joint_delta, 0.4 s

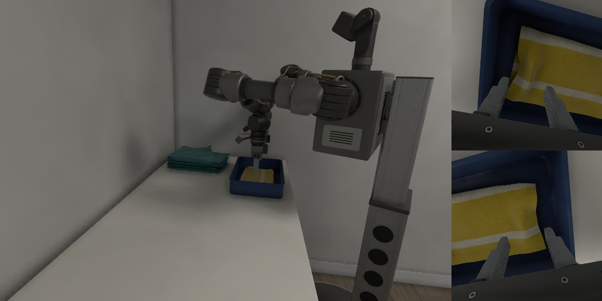R joints 102 13 -121 106 -60 3 -25, 483 -115 103, 1 0 -100, 44 -90 0, 52. L joints 95 9 -110 120 -71 -5 45, 398 76 103, 1 -1 -100, 44 -90 2, 52. Torso joints 755. Base. Camera -139 1076 503, 55 -79 -27, -81 -58 3

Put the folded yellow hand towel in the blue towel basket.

R534507520515481533509500 L535512528526490535517500 B500500500
